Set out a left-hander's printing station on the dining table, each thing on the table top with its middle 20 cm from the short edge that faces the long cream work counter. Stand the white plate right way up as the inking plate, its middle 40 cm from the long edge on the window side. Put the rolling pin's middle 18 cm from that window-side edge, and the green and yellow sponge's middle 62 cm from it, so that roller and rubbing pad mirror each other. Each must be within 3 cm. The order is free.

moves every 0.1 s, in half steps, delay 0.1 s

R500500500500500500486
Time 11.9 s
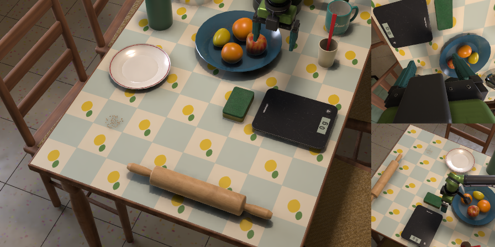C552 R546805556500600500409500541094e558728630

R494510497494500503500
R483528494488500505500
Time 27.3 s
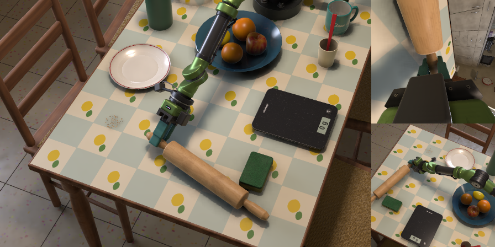C552 R460847503448565445459424450023e528772590

R505500550516532482500
R503500546516532480500
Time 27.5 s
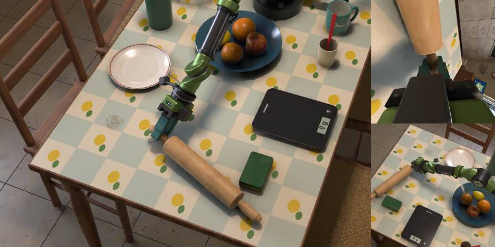C552 R461847509447572456448431450023e528769592

R503500544514532480500
R500498542512532481500
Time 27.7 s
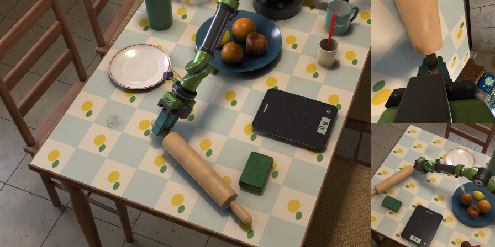C552 R462847513448578466438438452023e528768592

R500498540510532481500
R498500538508534481500
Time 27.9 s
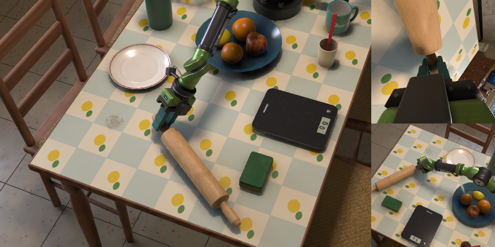C552 R462847518450583476428445457023e528768593

R498502536506534481500
R498500534506534481500
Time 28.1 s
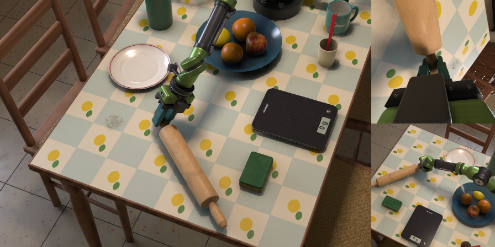C552 R462848522454587485420451465023e527769593

R500500534504534481500
R499500532504534481500
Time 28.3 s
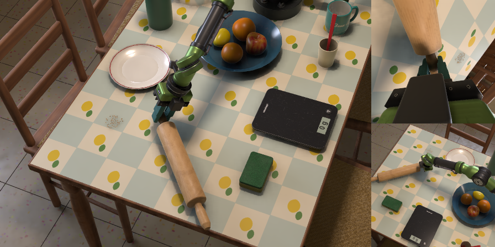C552 R462848526459591492413458475023e526770593

R497498530502534482500
R497500528500534482500
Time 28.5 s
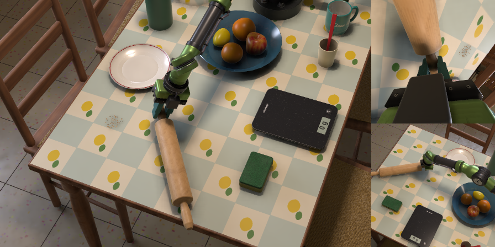C552 R462848529465594499407465486023e524772592

R497498526500532482500
R499500526500532480500
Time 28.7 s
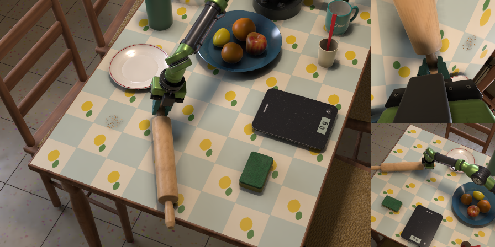C552 R462848533471596503404471498023e522774593

R499500526498534482500
R499500524496536484500
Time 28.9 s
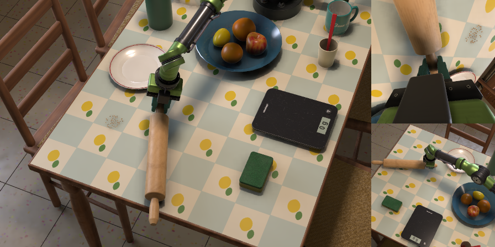C552 R462848535479598506403479509023e520777593

R496498523497536486500
R496498523497536490500
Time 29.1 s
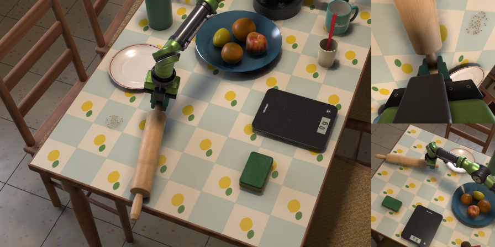C552 R462848538486599507404485523023e518778594

R498500520497538490500
R500500518495538488500
